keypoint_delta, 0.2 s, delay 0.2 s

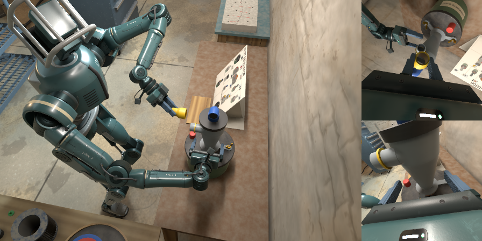R 107 956 623, 22 28 94, 97 0 -23, 108. L -39 840 714, 68 62 -40, 23 34 91, 32. Base. Camera 1198, -1 78 62, 100 1 0

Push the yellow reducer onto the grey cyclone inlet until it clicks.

R506499515 L500500500493489471508511529 B500500500
